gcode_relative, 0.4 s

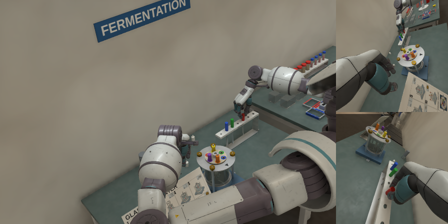R 768 -345 182, 0 0 -100, 18 98 0, 1, tips 21 43 153, 25 75 155, 9 54 86. L 580 243 332, 0 1 -100, -67 74 1, 30, tips 22 -33 153, 34 -84 155, 9 -83 154. Base. Camera -386 929 1378, 70 -46 -55, -61 -78 -12

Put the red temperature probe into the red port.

T1 G91 G1 X0.0 Y0.1 Z15.6 A0.0 B0.0 C0.0 S0.0
T1 M100 (middle) 0.0 0.2 -4.6
T2 G91 G1 X0.0 Y0.0 Z0.0 A0.0 B0.0 C0.0 S30.6
